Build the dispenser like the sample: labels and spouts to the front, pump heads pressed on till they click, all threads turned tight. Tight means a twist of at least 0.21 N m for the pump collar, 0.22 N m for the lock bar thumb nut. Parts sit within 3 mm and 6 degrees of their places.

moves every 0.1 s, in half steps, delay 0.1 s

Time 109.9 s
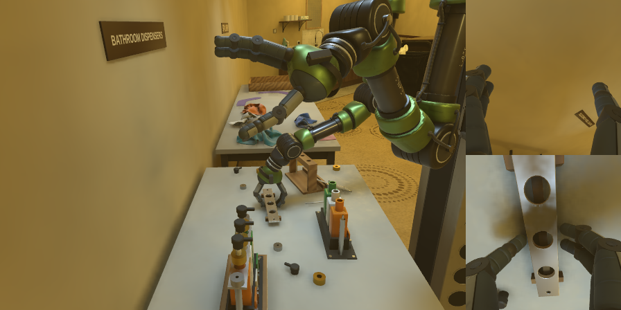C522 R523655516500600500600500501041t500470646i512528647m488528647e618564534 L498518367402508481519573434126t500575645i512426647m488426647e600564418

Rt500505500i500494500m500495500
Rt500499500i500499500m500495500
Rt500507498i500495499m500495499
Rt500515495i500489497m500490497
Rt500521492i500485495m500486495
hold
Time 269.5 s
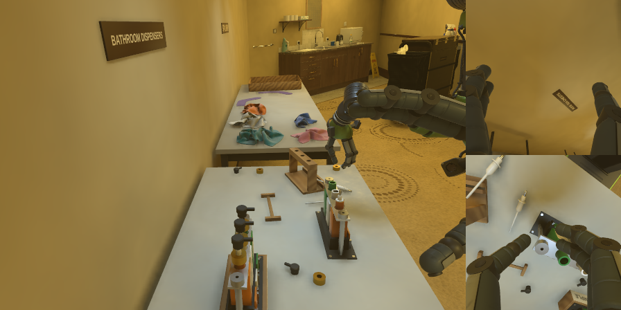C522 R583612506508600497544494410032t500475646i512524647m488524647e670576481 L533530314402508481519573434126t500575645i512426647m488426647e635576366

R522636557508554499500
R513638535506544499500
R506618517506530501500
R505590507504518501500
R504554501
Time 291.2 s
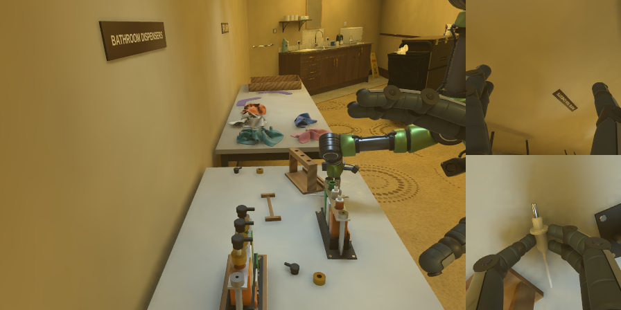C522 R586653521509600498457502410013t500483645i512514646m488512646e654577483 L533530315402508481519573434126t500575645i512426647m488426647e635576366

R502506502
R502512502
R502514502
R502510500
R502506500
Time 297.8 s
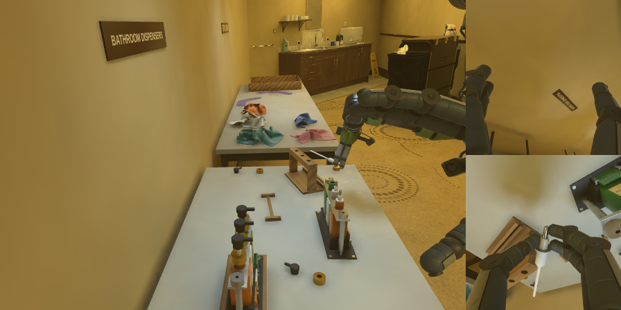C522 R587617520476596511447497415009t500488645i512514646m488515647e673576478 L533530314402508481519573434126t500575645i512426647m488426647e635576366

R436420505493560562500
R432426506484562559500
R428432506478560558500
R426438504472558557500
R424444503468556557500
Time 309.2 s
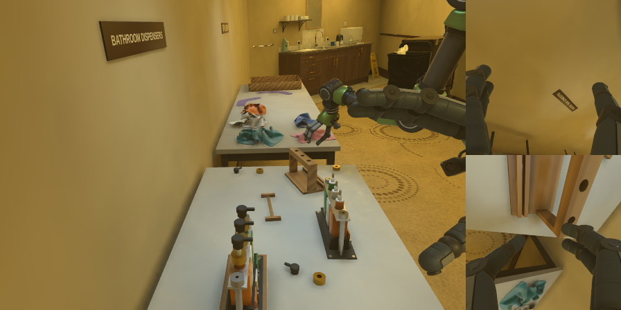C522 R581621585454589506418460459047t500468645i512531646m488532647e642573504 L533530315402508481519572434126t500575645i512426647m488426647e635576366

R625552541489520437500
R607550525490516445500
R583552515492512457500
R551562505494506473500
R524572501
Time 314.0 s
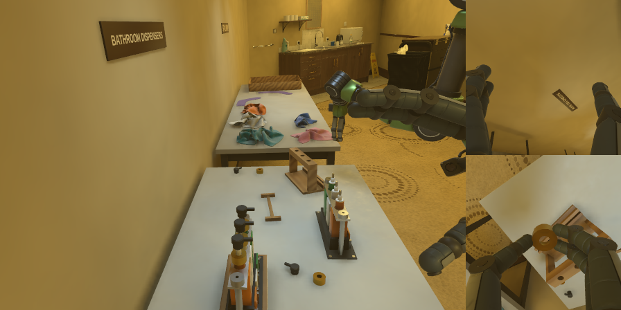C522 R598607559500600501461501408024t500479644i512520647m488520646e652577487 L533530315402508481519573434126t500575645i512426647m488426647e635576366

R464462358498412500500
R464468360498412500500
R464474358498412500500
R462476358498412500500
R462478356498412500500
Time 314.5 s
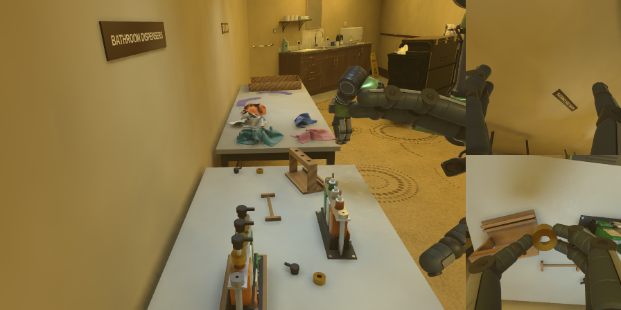C522 R591601533501600501516501401024t500479644i512520647m488520646e663577479 L533530315402508481519573434126t500575645i512426647m488426647e635576366

R461480354498412500500
R461484352498412502500
R461486350498414502500
R460488348496416501500
R460490346496420501500
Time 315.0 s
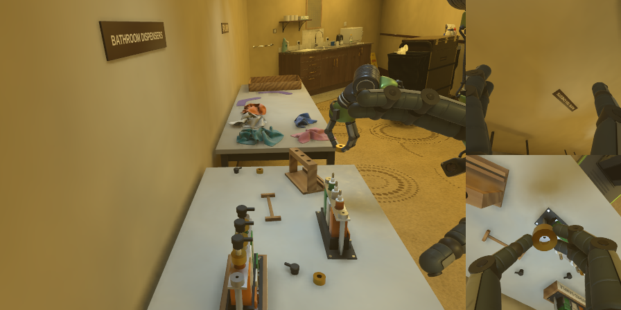C522 R582597503500600502570501429024t500479644i512520647m488520646e672576480 L533530315402508481519573434126t500575645i512426647m488426647e635576366

R458492346496424501500
R458498346498430500500
R460504348498438500500
R461514354498446500500
R469526377496458501500
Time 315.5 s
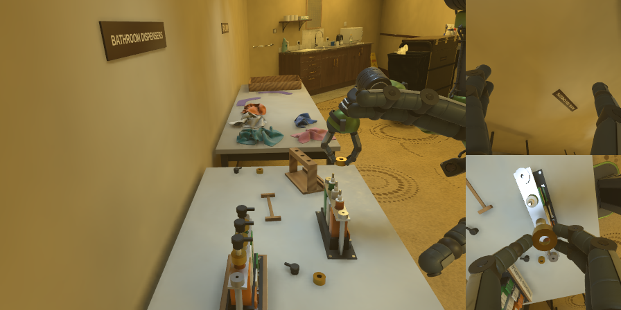C522 R572596473500600502596500471023t500479644i512520647m488520646e667577484 L533530315402508481519573434126t500575645i512426647m488426647e635576366

R476540404496468501500
R486548441498480500500
R494552469498488500500
R498538488498494500500
hold
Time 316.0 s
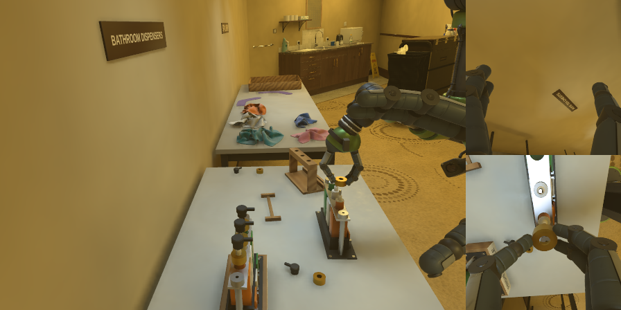C522 R568605457500600501599500490023t500479644i512520647m488520646e661577484 L533530314402508481519573434126t500575645i512426647m488426647e635576366

R502506500
hold
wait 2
R502504502500500498500
R503508504497500496500
R503512506
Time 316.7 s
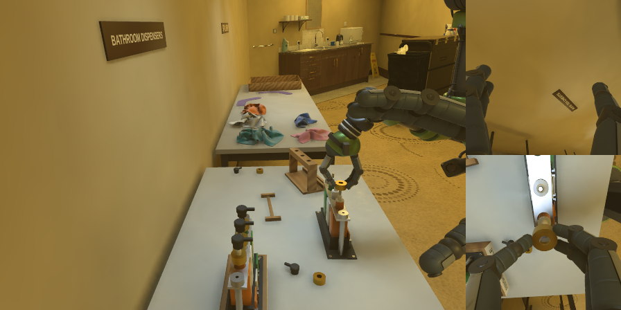C522 R568606457500600500600500490023t500479644i512520647m488520646e662577484 L533530314402508481519573434126t500575645i512426647m488426647e635576366

R501512504497500496500
R502514502
R502514502
R502514502
R502514502t500511497m500490496
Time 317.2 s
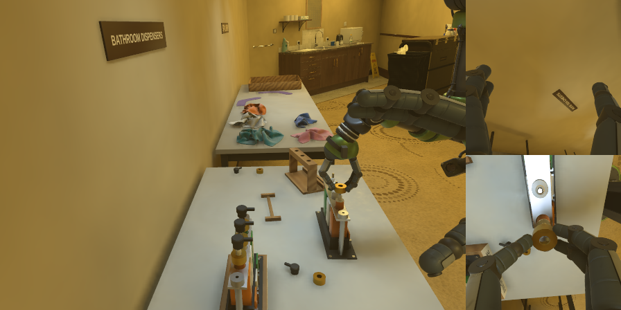C522 R568609457503600499599497490023t500479644i512520647m488520646e662577484 L533530314402508481519573434126t500575645i512426647m488426647e635576366

R502514502
R502514502
R502514500
R502514500
R502514500
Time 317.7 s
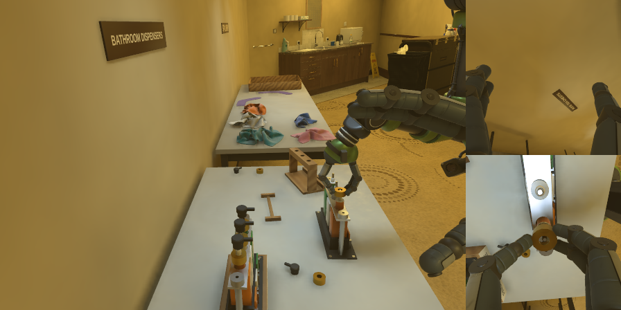C522 R568612457503600499599497490024t500479645i512520647m488519646e663577484 L533530314402508481519573434126t500575645i512426647m488426647e635576366

R502514502
R502514502
R502514502
R502514502
R502514500
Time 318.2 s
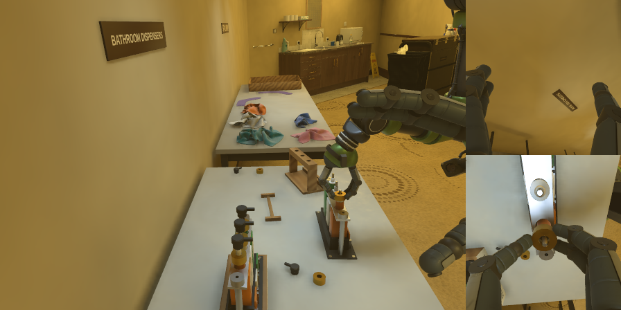C522 R568615457503600499599497490024t500479645i512520647m488519646e664577485 L533530314402508481519573434126t500575645i512426647m488426647e635576366

R502514500
R502514500
R502512502
hold
R502498502
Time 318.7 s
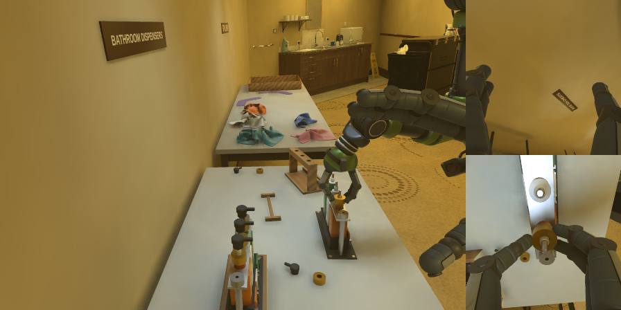C522 R568618457503600499600497490023t500479645i512520646m488519646e664577485 L533530314402508481519573434126t500575645i512426647m488426647e635576366

hold
hold
hold
hold
hold
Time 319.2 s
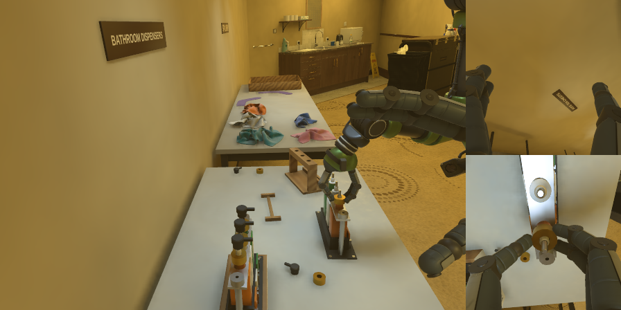C522 R568618457503600499599497490023t500479645i512520646m488519646e664577485 L533530314402508481519573434126t500575645i512426647m488426647e635576366

R502500502500528500500t500508498i500493498m500493498
R502500502500556500500t500502499i500498499m500498499
R502500502500578500500t500501500i500499500m500499500
R503500504500586500500t500501500i500499500m500499500
R503500504500588500500t500501500i500499500m500499500
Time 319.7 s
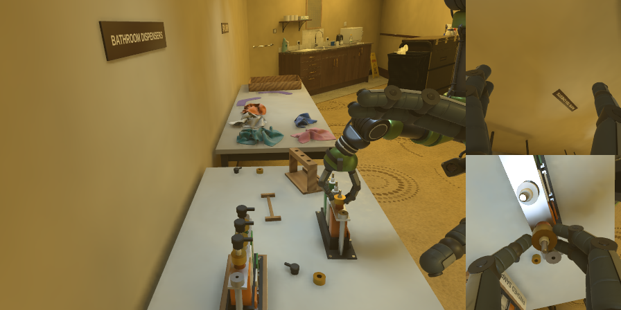C522 R568618457502600498592497462026t500478645i512521647m488521646e662577484 L533530314402508481519573434126t500575645i512426647m488426647e635576366

R503500504500588500500
R503500504500588500500
R503498504500588500500t500502499m500498499
R502498502502588500500m500497499
R502498502502584500500t500498499i500504500m500501499
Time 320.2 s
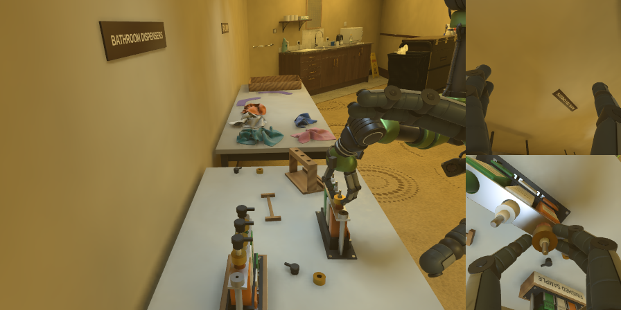C522 R568618458501600497552497415026t500478645i512521647m488522647e655577481 L533530314402508481519573434126t500575645i512426647m488426647e635576366

R504498499504560501500t500496500i500506500m500502499
R504498499506526501500t500496500m500503499
R504498497506472501500t500498500
R502498500504426499500m500502500
R502498500502392500500t500499501m500501501
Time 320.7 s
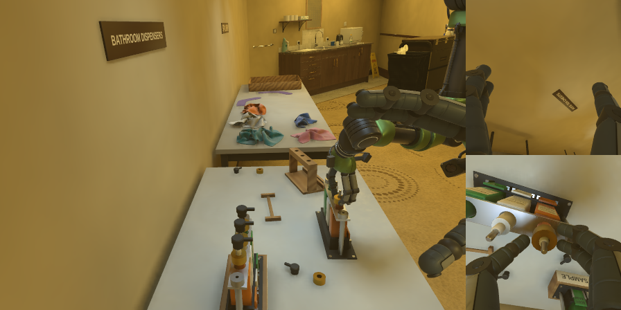C522 R568618457500600500532500405035t500474645i512526647m488525646e650577479 L533530314402508481519573434126t500575645i512426647m488426647e635576366

R502498502500380500500m500501501
R502498502500376500500
R502498502500374502500
R500500502500374502500
R500498500498380502500t500505500i500495500m500496500
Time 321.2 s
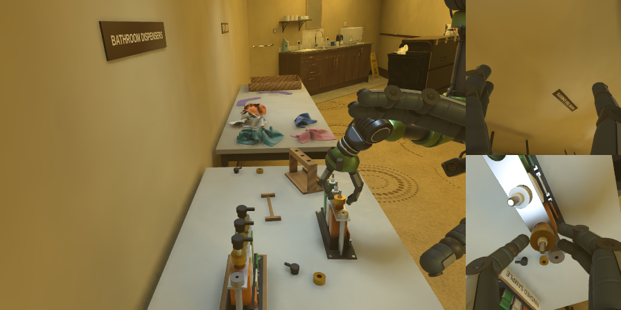C522 R569618457501600500593499462036t500473646i512526647m488526646e661577484 L533530314402508481519573434126t500575645i512426647m488426647e635576366

R500498500498416502500m500495500
R500498502499462504500t500501500i500499500m500499500
R502500502500530502500t500510497i500493498m500493498
R505500503500586500500t500519493i500485496m500486496
R502500502500626500500t500522491i500483494m500484495
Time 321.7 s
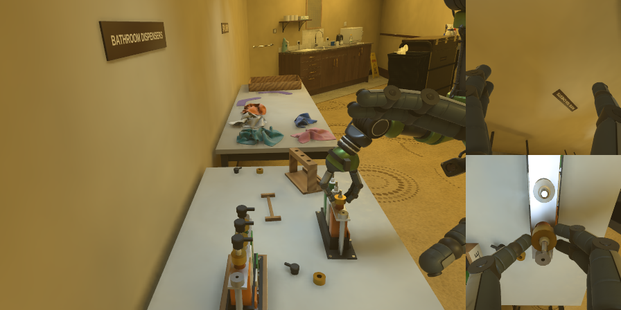C522 R568618457500600500600500495025t500478645i512520646m488521646e666577486 L533530314402508481519573434126t500575645i512426647m488426647e635576366

R502498502500646500500t500515494i500490497m500490497
R502498502502656502500t500510497i500495499m500495499
R502498502502652502500t500507498i500496499m500496499
R502498502502614502500t500503499i500498499m500498499
R502498502502560502500t500499500i500500499m500500499
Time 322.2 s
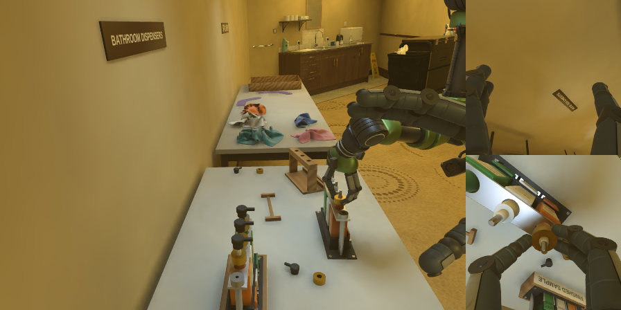C522 R568618457500600499550499413024t500478645i512520646m488520646e655577481 L533530314402508481519573434126t500575645i512426647m488426647e635576366

R502498502502482500500t500498500i500501500m500501500
R502498502502416500500t500497500i500503500m500502500
R502498502500372500500i500503500m500503500
R502498502500352500500t500498500
R502498502500348502500
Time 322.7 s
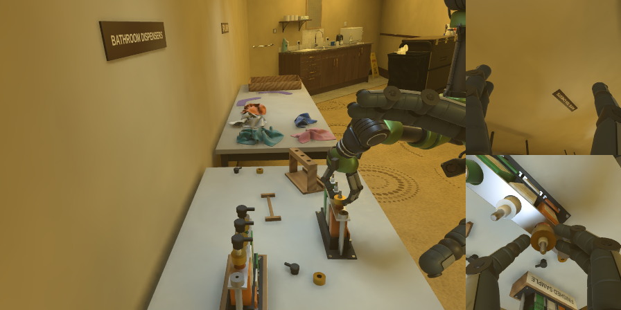C522 R569618457501600500574499432031t500474645i512523646m488523646e656577482 L533530314402508481519573434126t500575645i512426647m488426647e635576366

R500498502500352502500t500501501i500499501m500499501
R498498500499390504500t500503499i500499500m500499500
R498496500499440504500t500516495i500489497m500489497
R500498502498512502500t500531486i500476491m500477492
R502498502500574500500t500535481i500472488m500473488
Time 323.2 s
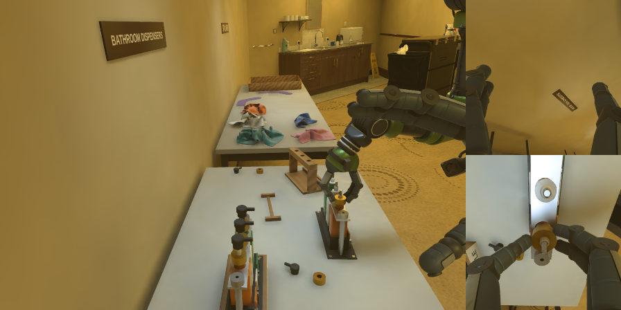C522 R568618457500600500600500505024t500479644i512520645m488520645e666577485 L533530314402508481519573434126t500575645i512426647m488426647e635576366

R505498503500620500500t500528486i500478491m500478491
R504498501500644502500t500522491i500484494m500483494
R504498501502654502500t500520492i500485495m500485495
R502498502502656502500t500517494i500487496m500487496
R502498502502624502500t500508497i500494498m500494498
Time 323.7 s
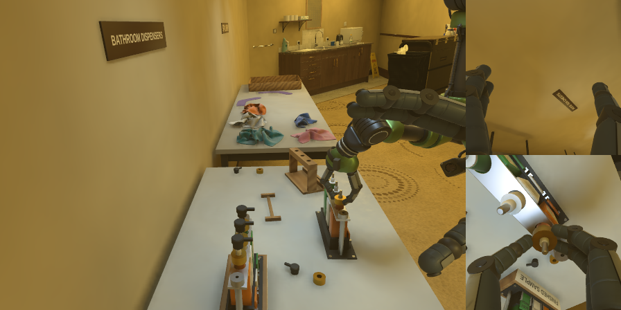C522 R569618457501600499570499429023t500479644i512519645m488520645e659577483 L533530314402508481519573434126t500575645i512426647m488426647e635576366

Rt500500499i500500499m500499500
R502498502502498500500t500499500i500501500m500501500
R502498502502428500500t500498500i500503500m500503500
R502498502500378500500i500502500
R502498502500354502500
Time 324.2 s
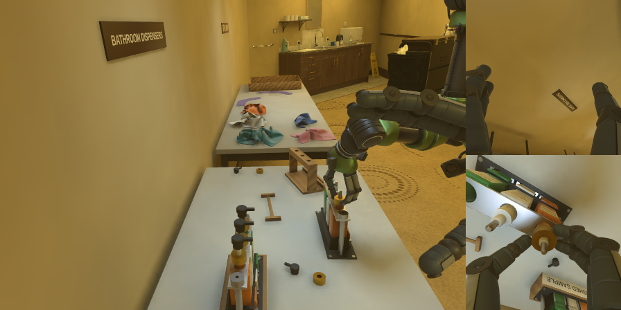C522 R568618457501600500555499417028t500476644i512521646m488522646e653577480 L533530314402508481519573434126t500575645i512426647m488426647e635576366

R502498502500348502500
R500498502500350502500t500498501i500502501m500501501
R498498500499380504500t500502500i500499500m500498500
R498496500499428504500t500518494i500487496m500486496
R500498500499498504500t500533484i500474490m500474490
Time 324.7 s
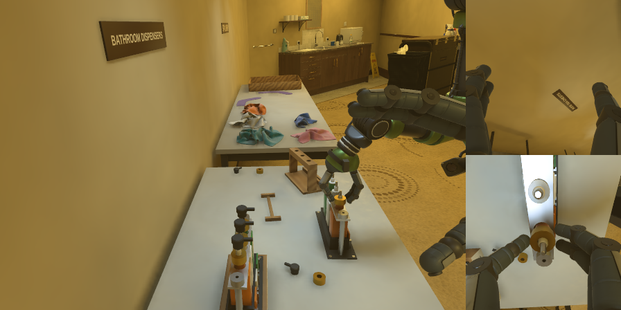C522 R569618457501600500600499500029t500476644i512522646m488522646e665577485 L533530315402508481519573434126t500575645i512426647m488426647e635576366

R502498502500564502500t500536479i500472487m500471487
R504498501500614500500t500531484i500477490m500474489
R502498502500640500500t500529486i500478491
R502498502500654502500t500527487i500479492m500476490
R502498502502658502500t500526488i500480492m500477491
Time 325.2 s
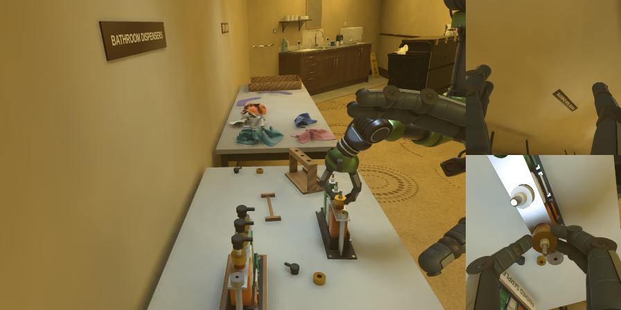C522 R569619458501600499586498449022t500480643i512518645m488520645e662577484 L533530315402508481519573434126t500575645i512426647m488426647e635576366

R502496502503632504500t500514495i500490496m500488496
R500496502504584501500t500501500i500499500m500499500
R500496502502514502500t500499500i500501500m500501500
R500498500502442500500t500498500i500502500m500502500
R502500502500388500500
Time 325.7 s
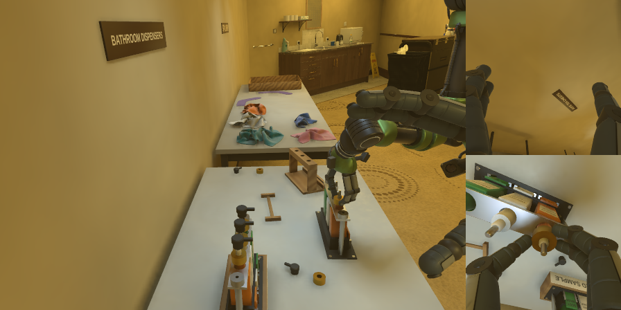C522 R568618457500600500540500408027t500477644i512520645m488522646e651577479 L533530314402508481519573434126t500575645i512426647m488426647e635576366

R502498502500358500500
R502498502500350502500
R502498500500350502500t500501499
R500498500499372504500
R498496500499416504500t500502499
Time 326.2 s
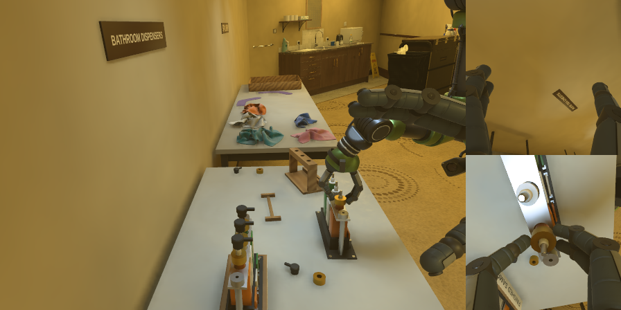C522 R569619457502600500598498482029t500475643i512520645m488523646e663577485 L533530315402508481519573434126t500575645i512426647m488426647e635576366

hold
hold
hold
hold
R502500502t500495502i500503501m500499501
R502500502500510500500t500502501i500497500m500496500
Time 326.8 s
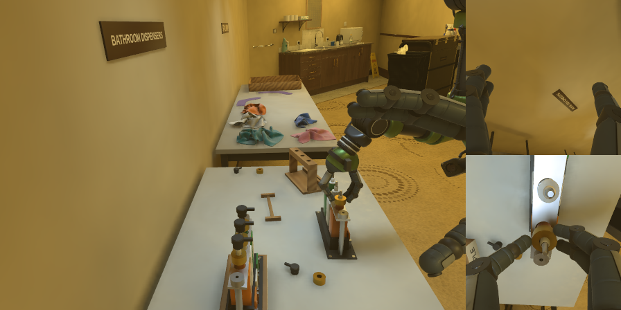C522 R568618457500600500600500508028t500476643i512521645m488523646e667577486 L533530314402508481519573434126t500575645i512426647m488426647e635576366

R502500502500548500500t500515496i500488497m500487496
R502500502500592500500t500527489i500479492m500479492
R502500502500628500500t500527487i500478491m500479491
R502500502500646500500t500526489i500478492m500478492
R502498502502654502500t500526488i500478491m500477491
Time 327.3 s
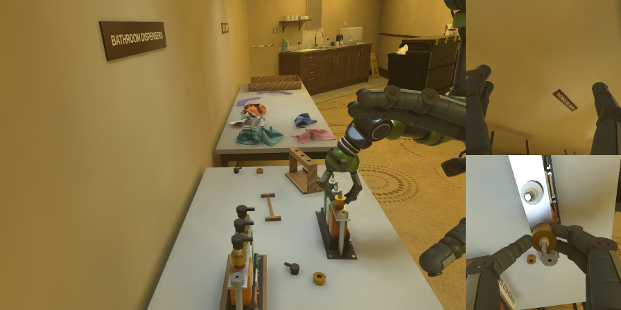C522 R568619458501600499595499469023t500479643i512518645m488519645e664577485 L533530315402508481519573434126t500575645i512426647m488426647e635576366

R502498502502650502500t500522491i500481493m500481493
R500498502502612502500t500509497i500493498m500493498
R500498502502558500500t500499500i500501500m500501500
R502498502502480500500t500498500i500502500m500502500
R502500502500416500500i500502500
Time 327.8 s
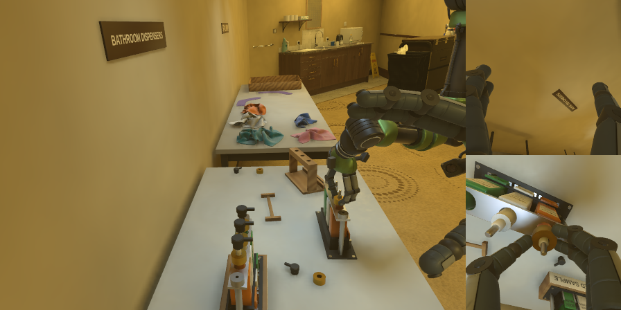C522 R568619458499600500536500407025t500478643i512519646m488521646e651577479 L533530314402508481519573434126t500575645i512426647m488426647e635576366

R504500501500372500500
R502498502500352500500
R502498500500348502500
R500498500500352502500t500496502i500500501m500502501
R498498500499390504500t500509498i500492498m500491498
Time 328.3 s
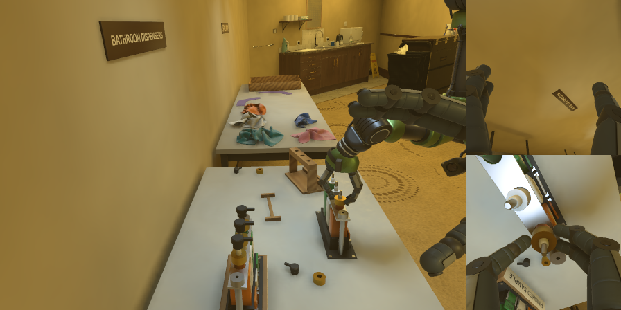C522 R569619457502600500592498460028t500476643i512521646m488522646e662577484 L533530315402508481519573434126t500575645i512426647m488426647e635576366

R498496500499440504500t500527489i500478492m500478492
R500498502498512502500t500537480i500471486m500470486
R502498502500574502500t500530485i500476490m500475489
R502498502500620502500t500527488i500478491m500476490
R502498500500644502500t500525489i500479492m500477491
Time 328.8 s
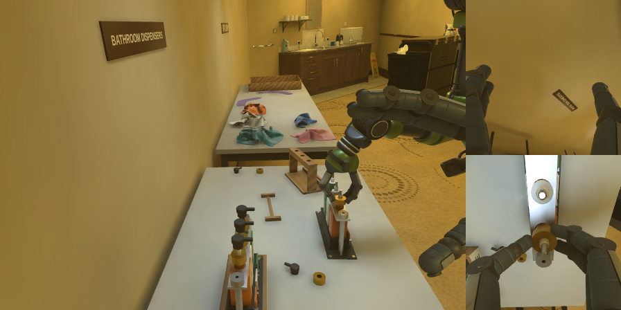C522 R568619458501600500600499491022t500479643i512517645m488519645e665577485 L533530315402508481519573434126t500575645i512426647m488426647e635576366

R500498502500654502500i500480492m500478491
R500498502502654502500t500522491i500483493m500481493
R500496502502620502500t500510497i500492498m500491498
R500496502502572502500t500499500i500501500m500500501
R500498502502496500500t500499500i500501500m500501500
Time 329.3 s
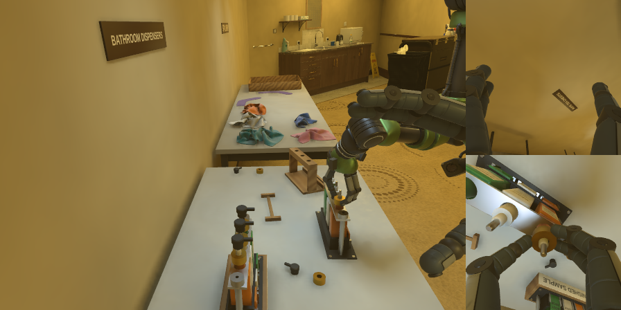C522 R568619457500600499545499411023t500478643i512518645m488520646e653577480 L533530314402508481519573434126t500575645i512426647m488426647e635576366

R502500502500428500500t500498500i500502500m500502500
R504500501500378500500m500501499
R502498502500354500500m500501499
R502498500500348502500
R500498500498350502500t500498501i500501501m500501501
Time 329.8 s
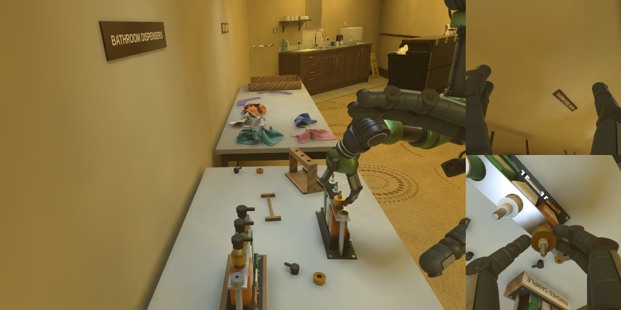C522 R569619457501600500578499437029t500475644i512520646m488522646e659577483 L533530314402508481519573434126t500575645i512426647m488426647e635576366

R498498500499382504500t500506499i500494499m500495499
R498496500499428504500t500524491i500481493m500481494
R500498502501498504500t500538479i500469485m500469486
R502498502500564502500i500470485
R502498502500614500500t500531485i500472488m500474489
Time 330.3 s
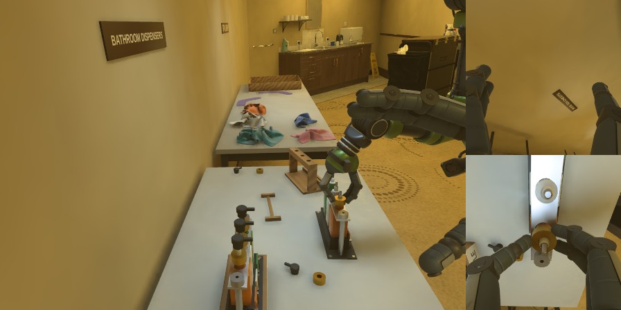C522 R568619457501600500600499504022t500479643i512518646m488519645e666577486 L533530314402508481519573434126t500575645i512426647m488426647e635576366

R502498502500640502500t500525489i500477490m500478491
R502498502500652502500t500519493i500482493m500482494
R500498502502654502500t500517494i500484494m500485495
R500496502502630502500t500509497i500492497m500492498
R500496502502582502500t500501500i500499500m500499500
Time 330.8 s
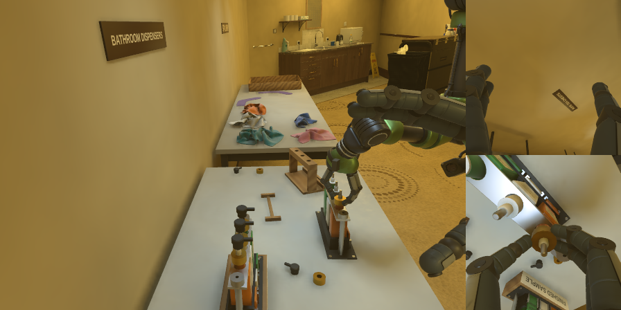C522 R569619457501600499564499423023t500479643i512518646m488519645e656577482 L533530314402508481519573434126t500575645i512426647m488426647e635576366

R500498502502512502500t500499500i500501500m500501500
R502498502500440500500t500498500i500502500m500502500
R504500501500386500500t500499499
R504500501500358500500
R502498500500348502500
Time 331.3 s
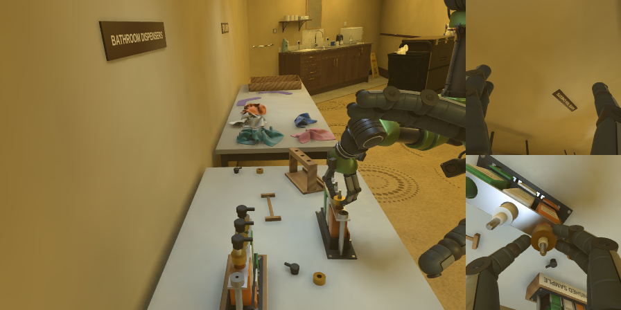C522 R568619457501600500560499420029t500475644i512521646m488522646e655577481 L533530314402508481519573434126t500575645i512426647m488426647e635576366

R500498500500348502500
R498496500499372504500t500502501i500497500m500497500
R498498500499418504500t500520494i500483494m500483495
R500498502499482504500t500534483i500471487m500471488
R502498502500552502500t500536479i500470485m500470485
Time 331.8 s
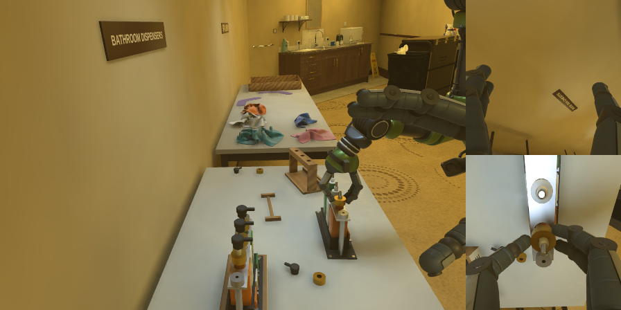C522 R568619457501600500600499502025t500477644i512518646m488520646e666577486 L533530315402508481519573434126t500575645i512426647m488426647e635576366

R502498502500604500500t500533483i500472487m500472487
R502498500500636500500t500527488i500477490m500476490
R500498500500650502500t500524490i500479491m500478491
R500498500500656502500t500522491i500480492m500479492
R500498502502640502500t500514495i500488496m500487496
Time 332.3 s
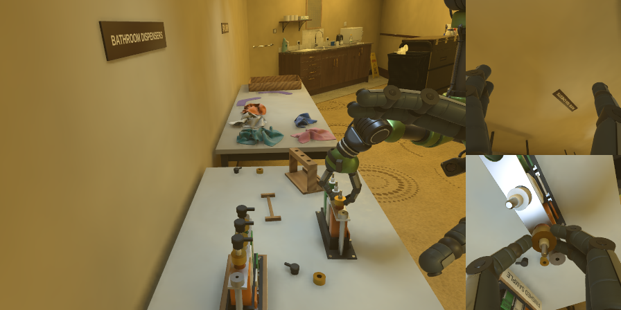C522 R569619457501600499582498443022t500479643i512517645m488519646e660577484 L533530314402508481519573434126t500575645i512426647m488426647e635576366

R500498502502594502500t500503499i500498499m500498499
R500498502504530501500t500499500i500501500m500501500
R500498502502454500500t500498500i500502500m500502500
R502498502500398500500m500502500
R504498501500362500500
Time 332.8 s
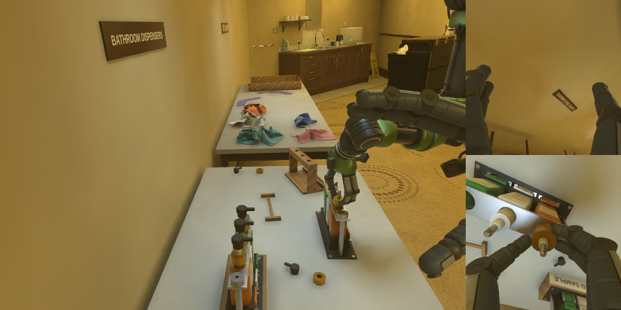C522 R568619457500600500543500410027t500476643i512520646m488521646e652577480 L533530314402508481519573434126t500575645i512426647m488426647e635576366

R502498502500350502500
R502498502500350502500
R500498502501366504500t500497502i500501501
R498498500499410504500t500510498i500491498m500491498
R498498500499466504500t500526489i500478491m500478492
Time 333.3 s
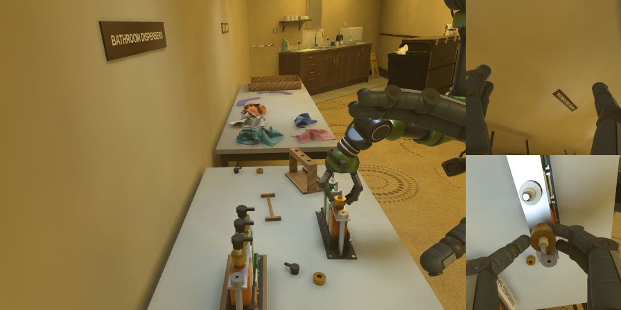C522 R569619457501600500599499487030t500475644i512521646m488523646e665577485 L533530315402508481519573434126t500575645i512426647m488426647e635576366

R502500502498538502500t500537479i500469485m500470486
R502498502500594500500t500529485i500475488m500476489
R502498502500632500500t500522490i500480491m500480492
R500498502500650502500t500516494i500485494m500485494
R500498502502656502500t500518494i500484494m500484494
